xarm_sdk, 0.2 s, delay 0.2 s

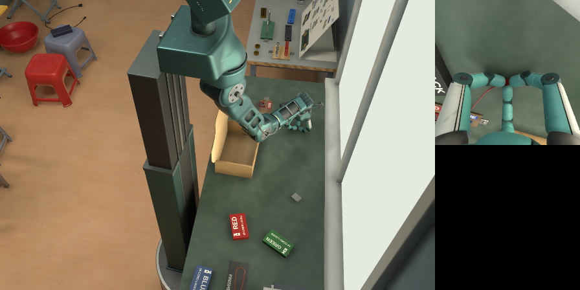R 307 426 801, 0 0 -100, 3 -100 0, 9, tips 0 -13 136, 11 6 136, -10 6 136. Base. Camera 311 -868 2180, -18 62 -76, 97 26 -2
arm.set_servo_cartesian([306.7, 426.0, 800.8, -179.9, 0.1, 1.6])
arm.set_gripper_position(50)
arm.move_thumb(0.0, -13.3, 136.1)
arm.move_index(11.0, 6.3, 135.7)
arm.move_middle(-10.3, 5.9, 136.5)
base.move(0.0, 0.0, 0.0)

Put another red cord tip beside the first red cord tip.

arm.set_servo_cartesian([293.1, 431.9, 833.3, -179.6, -0.1, 3.6])
arm.set_gripper_position(0)
arm.move_thumb(0.0, -11.2, 134.5)
arm.move_index(8.9, 5.3, 134.7)
arm.move_middle(-7.3, 3.9, 134.5)
